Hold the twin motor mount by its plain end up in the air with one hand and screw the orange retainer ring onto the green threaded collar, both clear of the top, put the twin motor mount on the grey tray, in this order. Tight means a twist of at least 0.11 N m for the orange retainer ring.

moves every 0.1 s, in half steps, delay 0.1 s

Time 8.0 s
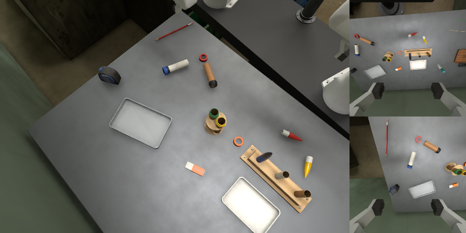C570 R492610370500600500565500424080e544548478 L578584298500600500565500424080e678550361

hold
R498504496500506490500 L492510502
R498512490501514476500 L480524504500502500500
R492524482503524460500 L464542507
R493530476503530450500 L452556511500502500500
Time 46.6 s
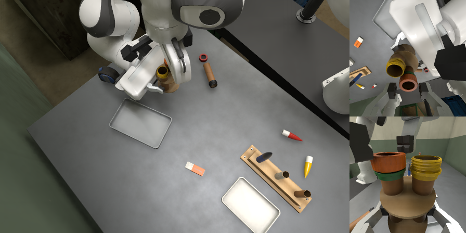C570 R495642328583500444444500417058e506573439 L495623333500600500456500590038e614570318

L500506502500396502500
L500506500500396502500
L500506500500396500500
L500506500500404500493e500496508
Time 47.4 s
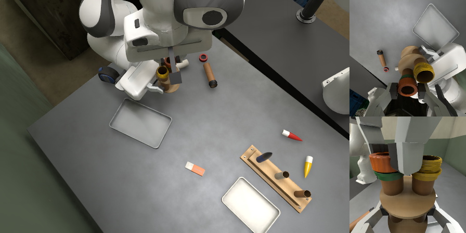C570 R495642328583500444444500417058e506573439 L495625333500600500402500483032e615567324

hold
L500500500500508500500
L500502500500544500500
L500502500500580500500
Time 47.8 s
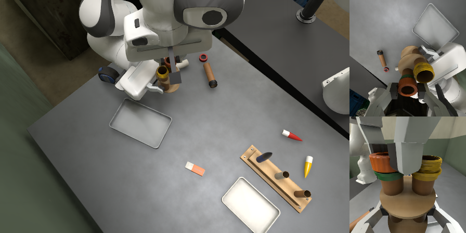C570 R495642328583500444444500417058e506573439 L495625333500600500401500485031e615567324

L500502500500596500500
L500500500500598500500
L500500500500598500500
L500502500500598500500
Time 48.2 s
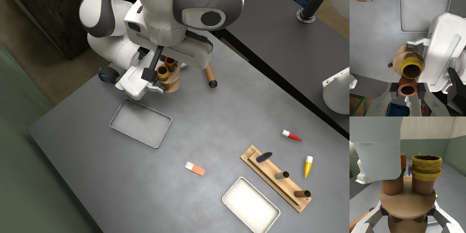C570 R495642328583500444444500417058e506573439 L495625333500600500414500551031e614568321

L500502500500598500500
L500500500500592500510
L500500498500556500506
hold
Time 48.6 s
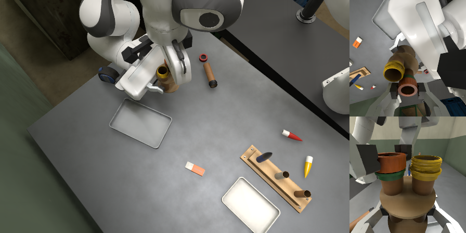C570 R495642328583500444444500417058e506573439 L495625333500600500472500596031e614570318

L500500500500500500500
hold
hold
L500500500500492500500e500504494
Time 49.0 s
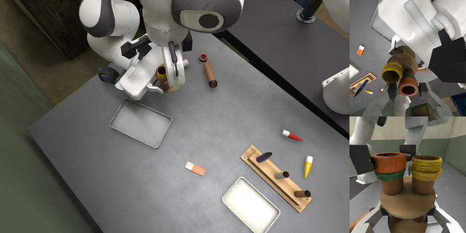C570 R495642328583500444444500417058e506573439 L495625333500600500480500598037e614570317

L500500500500456500500
L500502500500420500500
L500500502500404500500
L500500500500400500500
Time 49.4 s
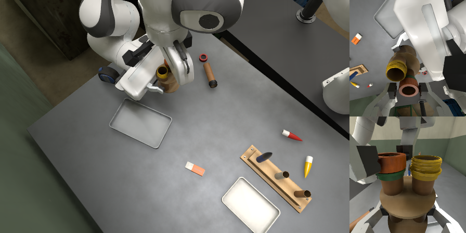C570 R495642328583500444444500417058e506573439 L495625333500600500450500586037e614570318

L500498498500400500500
L500498502500402500500
L500500502500402500500
L500500498500408500493
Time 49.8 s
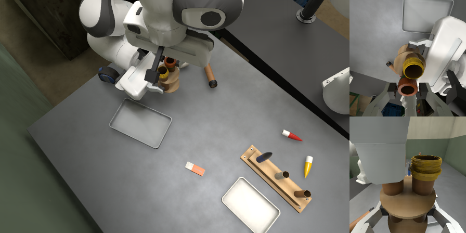C570 R495642328583500444444500417058e506573439 L495625333500600500404500527037e614568323

L500500500500444502500
L500500500
L500500500498500500500
L500498500500500498493
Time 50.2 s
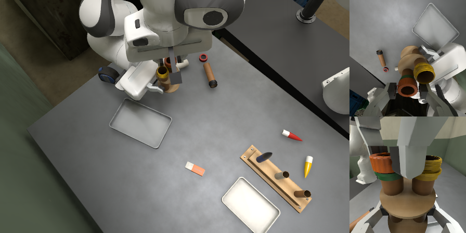C570 R495642328583500444444500417058e506573439 L495625333500600500401500483033e615566325

L500500500
L500500500500506500500
L500500500500534500493
L500500500500566500504
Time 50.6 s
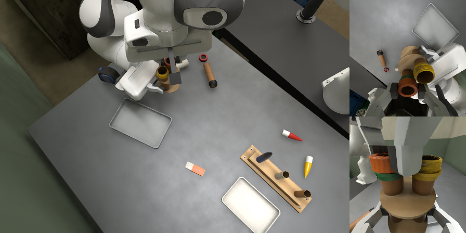C570 R495642328583500444444500417058e506573439 L495625333500600500401500484031e615566325

L500500498500578500500e498508480
L500500500500578500500
L500500500500578500500
L500500500500578500500
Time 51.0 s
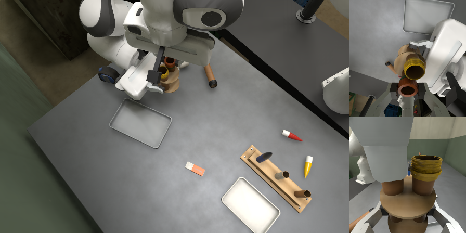C570 R495642328583500444444500417058e506573439 L495625333500600500408500539031e614568321

L500500500500578500500
L500500500500578500500
L500500500500578500500
L500500500500574500500
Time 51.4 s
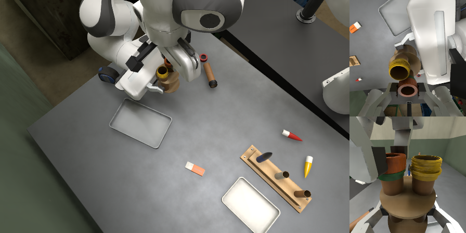C570 R495642328582500443443500418058e506573439 L495625333500600500447500585031e614569318

L500500500500546500500
hold
hold
R500500500500498500522 L500500500500502500505
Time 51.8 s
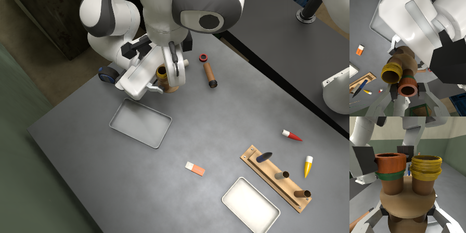C570 R495642328582500443443500418058e506573439 L495625333500600500479500598032e614570317

hold
hold
hold
hold
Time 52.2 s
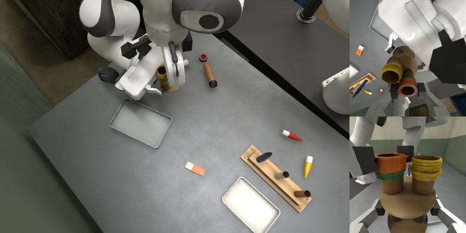C570 R495642328583500444444500417080e506573439 L495625333500600500480500598031e614570317

hold
R498500502
R486500510
R470500521 L498500498
R447500535 L490508486
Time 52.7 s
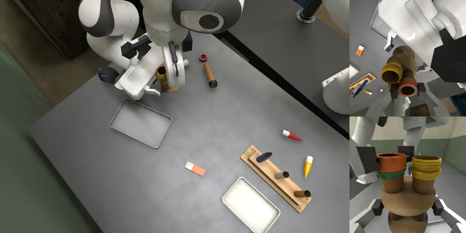C570 R494642329583500444444500417080e505573439 L495625333500600500480500598031e614570317

R433500545 L481518472
R419502554 L465528453
R415502560 L455536441
R415500556 L451550433
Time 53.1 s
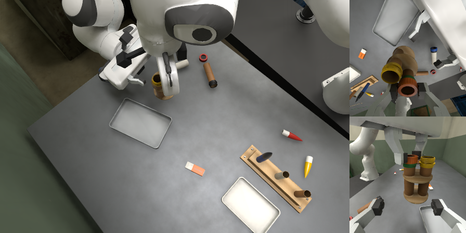C570 R480642339583500444444500417080e501574443 L490629327500600500480500598031e610575315

R423500550 L453562435
R435500543 L463570451
R443500539 L475572467498500500500
R457498531 L488564486
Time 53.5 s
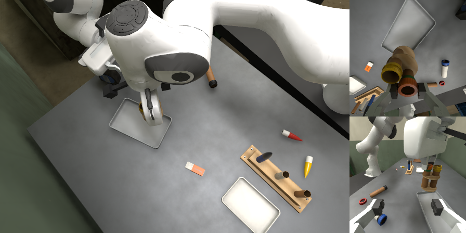C570 R463642350583500444444500417080e494578446 L481641314500600501480499598031e601587313

R467500523e490510500 L496554496
R482500512 L500542500
L500530500
L500514500
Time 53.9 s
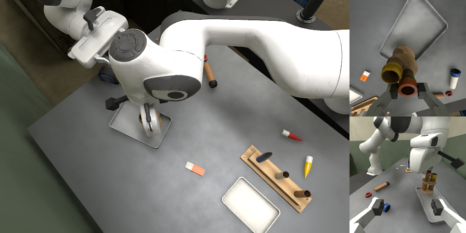C570 R455642355583500444444500417080e491580447 L479654312501600500480500598031e599591312

hold
L500500500
hold
hold
L500512500e500508492
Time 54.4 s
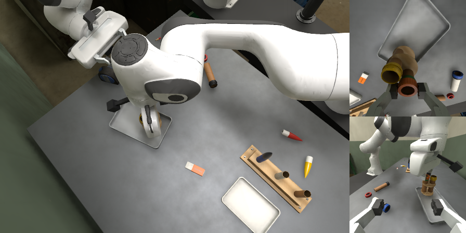C570 R455642355583500444444500417080e491580447 L479656312500600500480500598031e599592311

L500522500
L502528498
L500520500
L500516500
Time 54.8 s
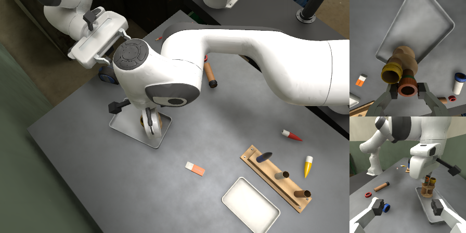C570 R455642355583500444444500417080e491580447 L479660312500600500480500598031e599593310

L500512500
L500506500
hold
L500504500
hold
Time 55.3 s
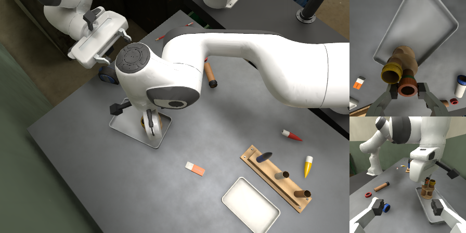C570 R455642355583500444444500417080e491580447 L479662312500600500480500598031e598594310

hold
L500500500
hold
hold
hold
L500500500500500500517
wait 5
